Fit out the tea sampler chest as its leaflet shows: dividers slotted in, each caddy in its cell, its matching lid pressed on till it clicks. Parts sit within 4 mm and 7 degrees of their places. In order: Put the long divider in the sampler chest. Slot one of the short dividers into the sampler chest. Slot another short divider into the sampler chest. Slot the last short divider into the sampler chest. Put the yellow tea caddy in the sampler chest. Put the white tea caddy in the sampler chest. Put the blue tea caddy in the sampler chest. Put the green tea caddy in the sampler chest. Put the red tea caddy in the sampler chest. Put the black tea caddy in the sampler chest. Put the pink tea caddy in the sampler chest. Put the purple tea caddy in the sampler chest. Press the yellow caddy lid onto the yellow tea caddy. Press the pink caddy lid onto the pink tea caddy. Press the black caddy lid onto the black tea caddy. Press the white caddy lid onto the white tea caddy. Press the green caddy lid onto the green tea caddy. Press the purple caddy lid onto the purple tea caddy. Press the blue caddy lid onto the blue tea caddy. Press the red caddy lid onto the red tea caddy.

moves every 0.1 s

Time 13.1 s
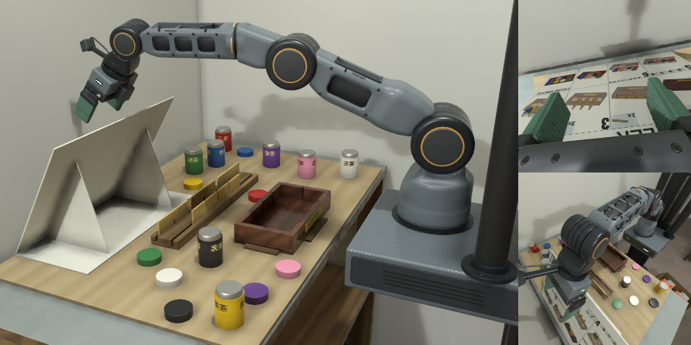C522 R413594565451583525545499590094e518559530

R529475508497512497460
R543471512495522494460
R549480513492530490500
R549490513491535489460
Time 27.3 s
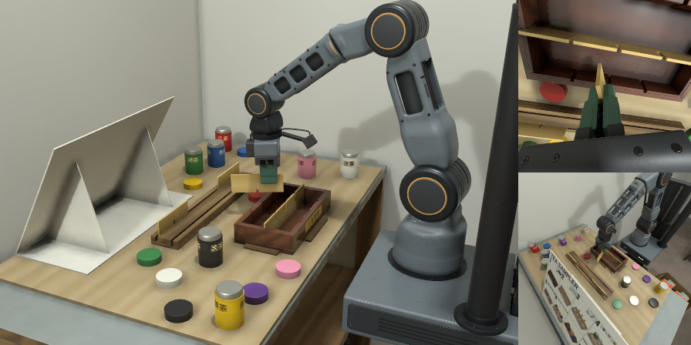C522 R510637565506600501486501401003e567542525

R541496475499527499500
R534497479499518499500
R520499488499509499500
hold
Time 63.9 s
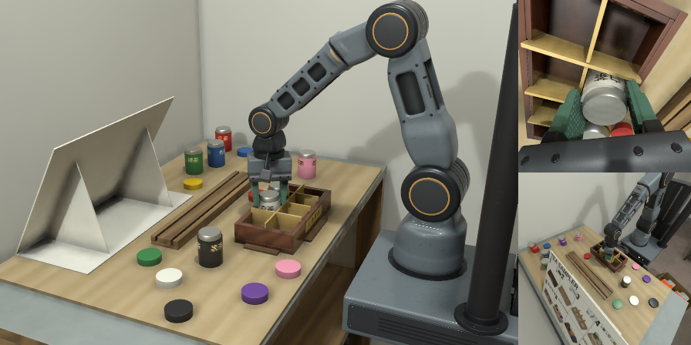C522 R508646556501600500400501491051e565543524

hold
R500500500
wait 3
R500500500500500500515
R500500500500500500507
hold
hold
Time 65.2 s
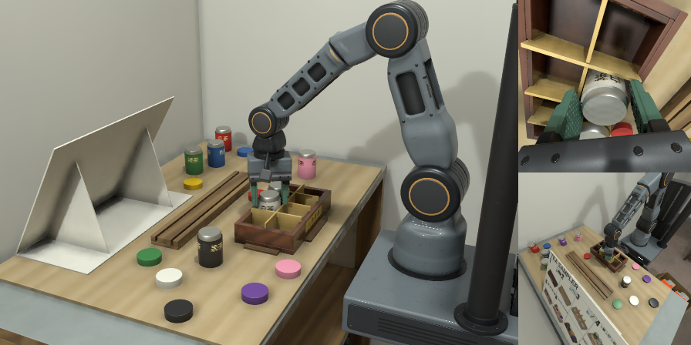C522 R508646556501600500400501491058e565543524

R500487500
R499474503499502500512
R493469518495511500500
R486474535491522500500
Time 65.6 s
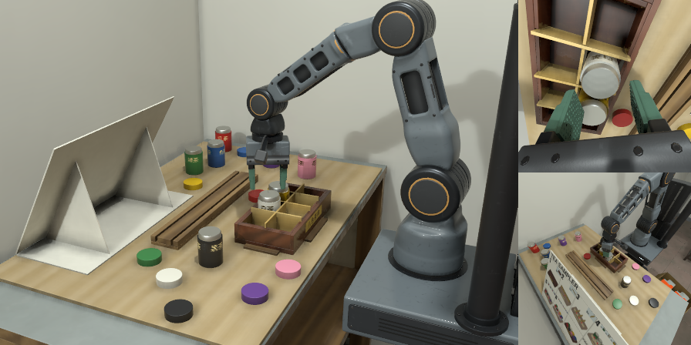C522 R507637559501600497400501497058e568542523

R482482545488529501500
R482488546487531503500
R481492546487532504500
R480495547488533506500
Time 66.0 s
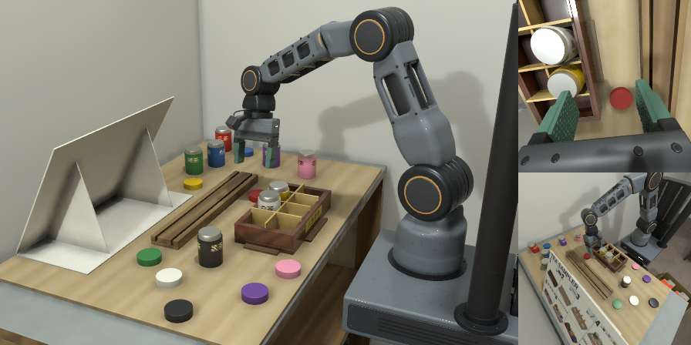C522 R498631580490597479411501545070e560547535

R480496548489532507500
R480497548490532508500
R479498549491532510500
R478498550493533511500
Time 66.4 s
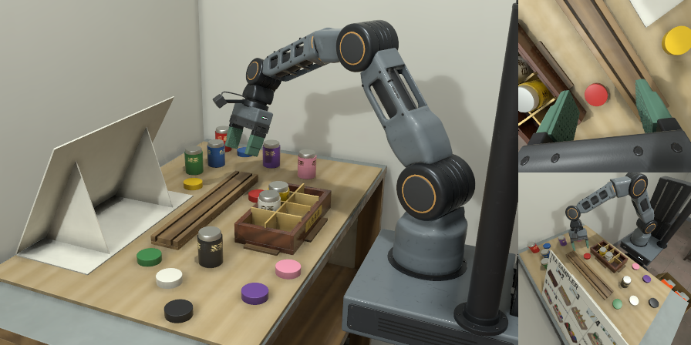C522 R491630598471592474436501577070e556555549

R478499552494533512500
R478500554495533512500
R478501556496532513500
R477501558498532514500
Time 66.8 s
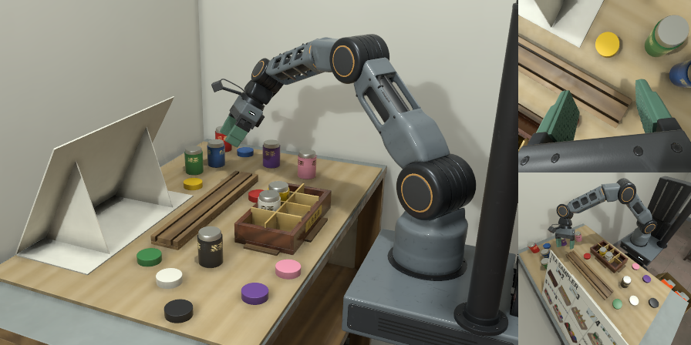C522 R481630623443582490484501599070e555564559

R478503560500532513500
R478505560501530512500
R478508560502527511500
R479510557503523510500
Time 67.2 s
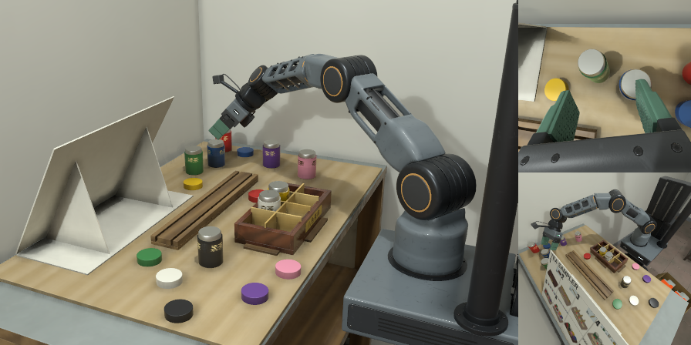C522 R472632648432572516524501597070e551577568

R484509544503516507500
R489507529502508504500
R494504515
R497502505501501500500
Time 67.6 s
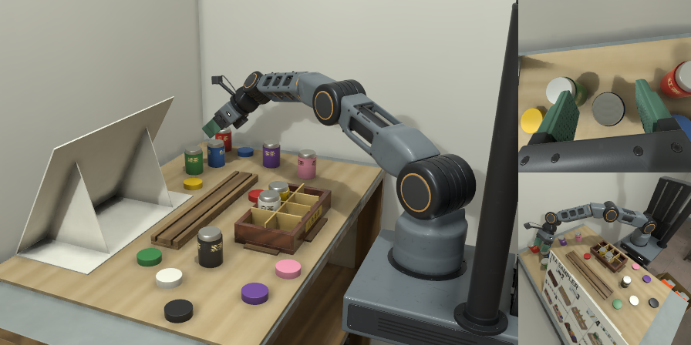C522 R469635659431568524534501594070e548592575

hold
hold
R499509499
R498517497
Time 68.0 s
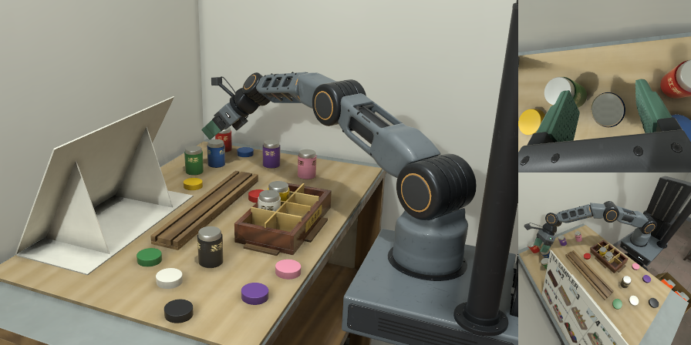C522 R468637658431568525534500594070e548592574

R499522498
R500520499500500500493
R501516500
R500510500
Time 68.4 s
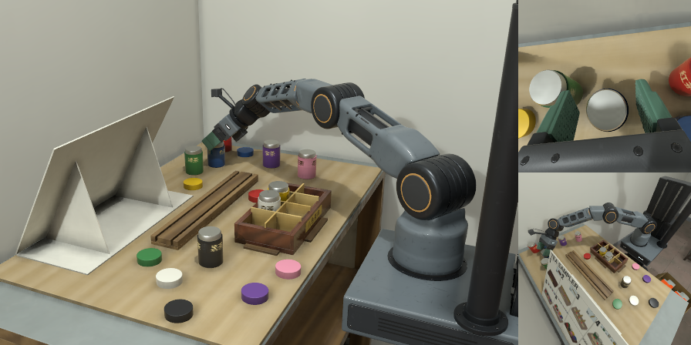C522 R468644658431568525534500594070e547594575

hold
hold
R500499500501500500478
R500500500
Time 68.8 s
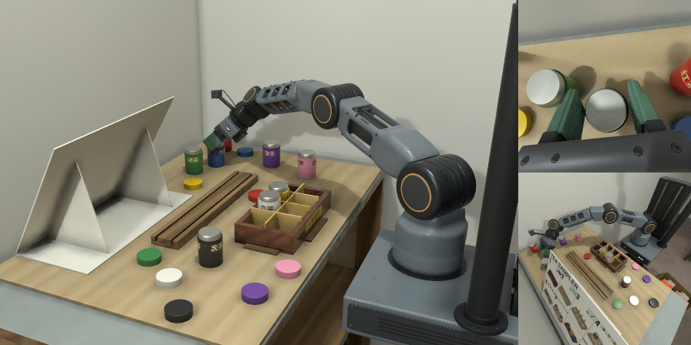C522 R468645658431568526534499594052e547594575

hold
hold
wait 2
R500495500
R502488497500499500500
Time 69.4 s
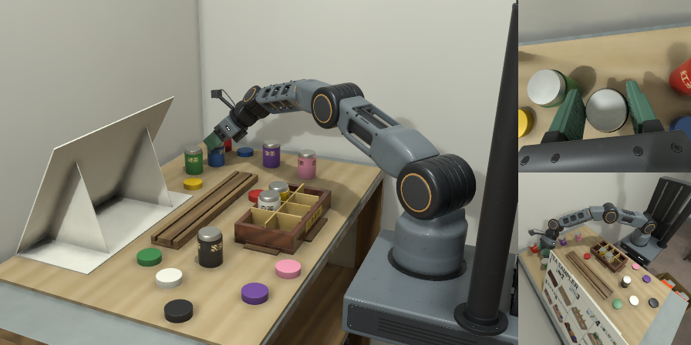C522 R468644658431568526534499594051e547594575

R511480483500492500500
R522477465500484500500
R530478452500477500500
R534483446499473500500
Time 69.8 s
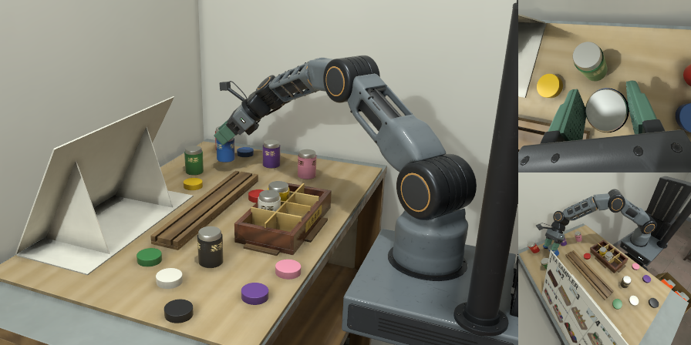C522 R477636643427568509511499599051e553577570

R536487443499471500500
R537488442499470500500
R537488441499469500500
R538490442499469500500
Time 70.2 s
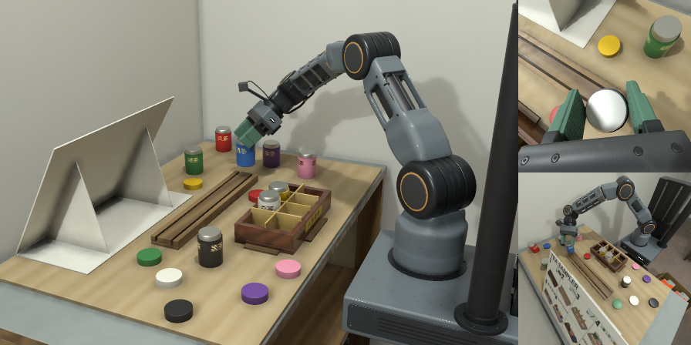C522 R492631619430567477469500595051e561563562

R539491442500469500500
R539491442500468499500
R539491442499469499500
R539492444499470499500
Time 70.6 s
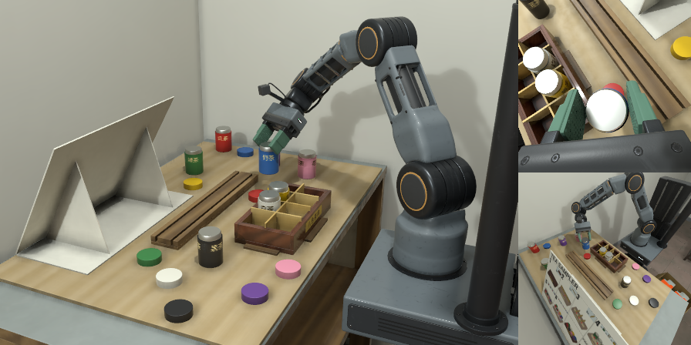C522 R508627595446568450432500573051e567554553

R536494449499473500500
R530496458499478500500
R519499474500487500500
R508502490
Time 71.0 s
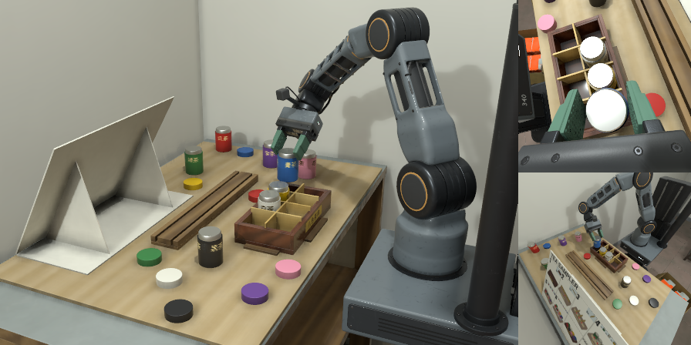C522 R518626580460568438416500554051e570549546

hold
hold
hold
R500505499
R500510498
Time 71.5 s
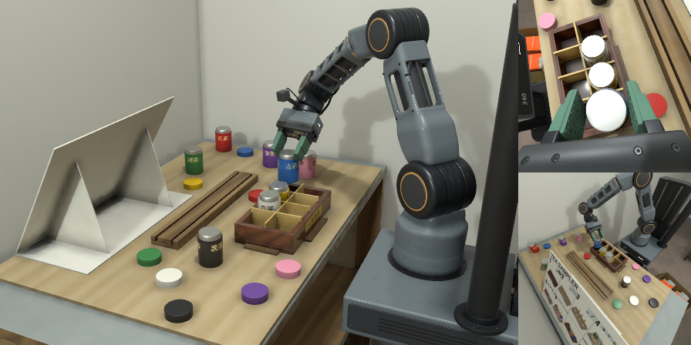C522 R519627580460568438416500554051e570549546

R500513498
R500513499
R501516500
R501520500500500499500
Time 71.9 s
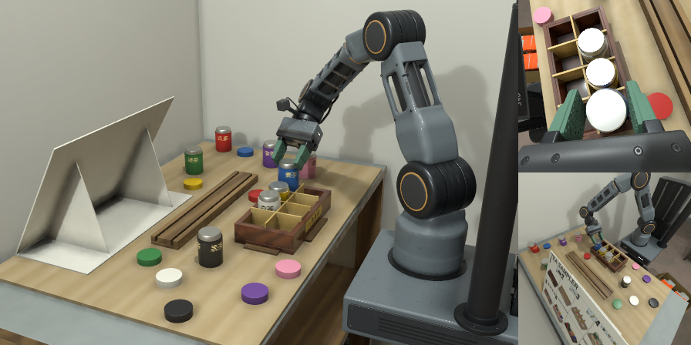C522 R519633579460567438416500554051e569550548

R500521500
R500519500
R500514500
R500510500
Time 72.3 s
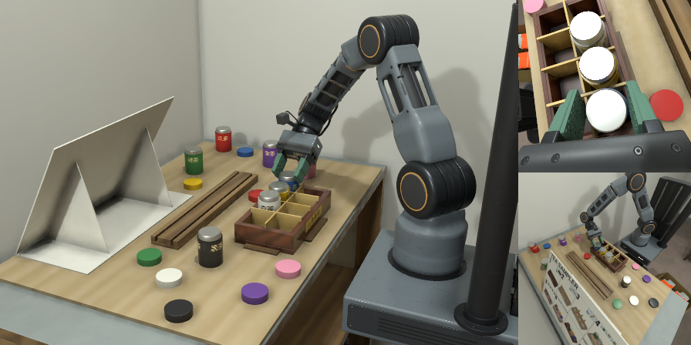C522 R519641579461568438416501554051e567553552

R500505500
hold
hold
R500500500
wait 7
R500500500500500500514
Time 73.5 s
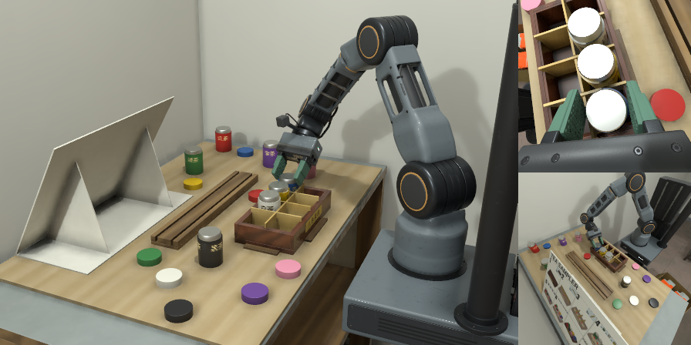C522 R519642579461568438416500554051e567553552

R500500500500500500507
hold
hold
hold
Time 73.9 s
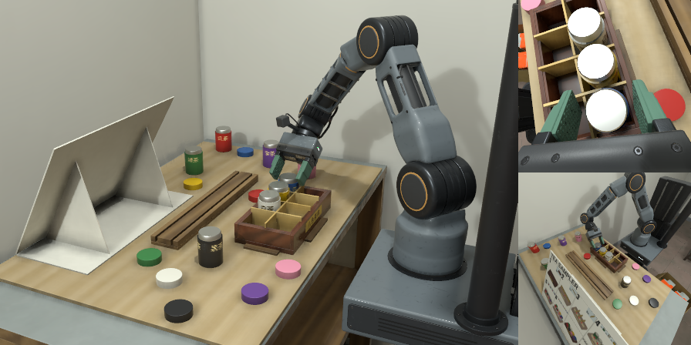C522 R519642579461568438416500554059e567553552

hold
hold
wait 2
R500489500
R497478503500502500512
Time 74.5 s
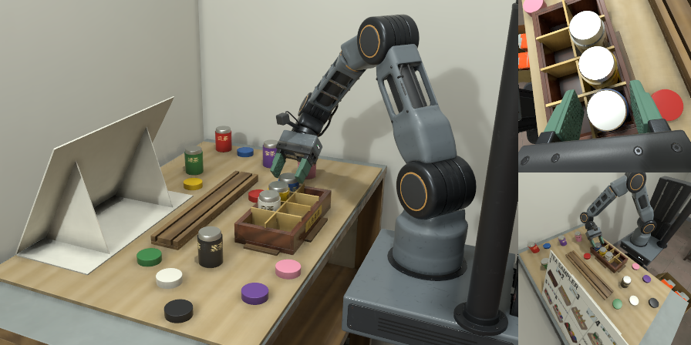C522 R519639579460568438416500554058e567553552

R483473516501511500500
R467475530501521499500
R456481540501529498500
R452488544501533498500
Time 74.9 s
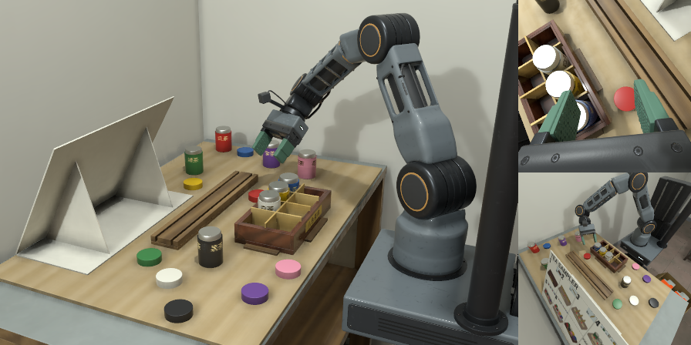C522 R505630592445570454437501578070e567552550

R451494547502534498500
R451497548502535498500
R452499548501535498500
R453501547501534498500
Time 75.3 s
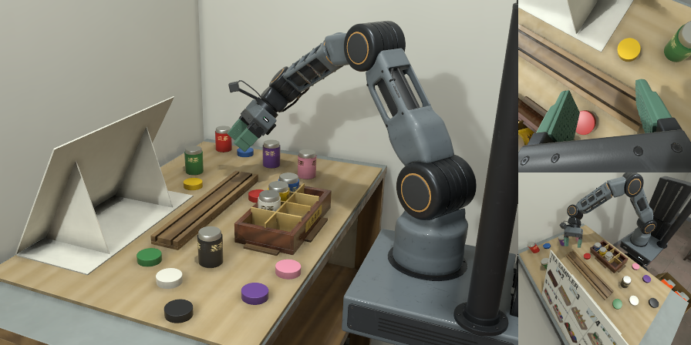C522 R485628612433573486481501598070e561556554

R454503547501532497500
R456504545500531498500
R458506542500528498500
R461508539501524498500
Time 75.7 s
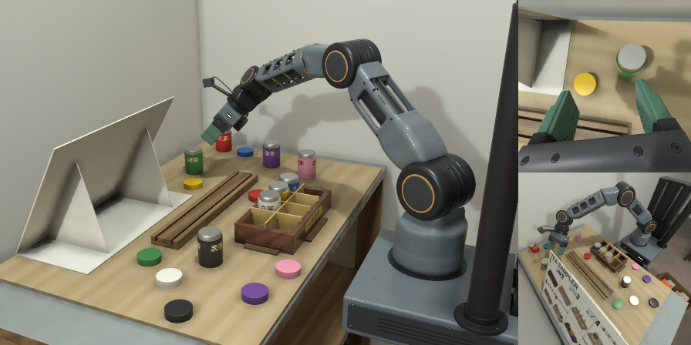C522 R467630631436576514522501598070e551566559

R463510537501520499500
R466511534500517499500
R473511526500511500500
R481510518501506500500
